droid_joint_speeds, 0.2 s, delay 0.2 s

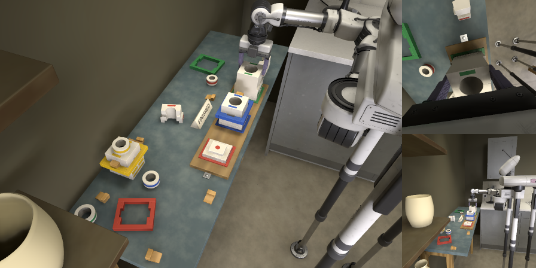R joints 101 103 -81 113 -75 93 103, 569 -300 120, 1 0 -100, -100 -1 -1, 82. Torso joints 670. Base. Camera 356 678 830, 27 -61 -74, -92 -40 0

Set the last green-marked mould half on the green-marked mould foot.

[0.00, 0.00, 0.00, 0.00, 0.00, 0.00, 0.00, 0.11, 0.000, 0.000, 0.000, 0.00]
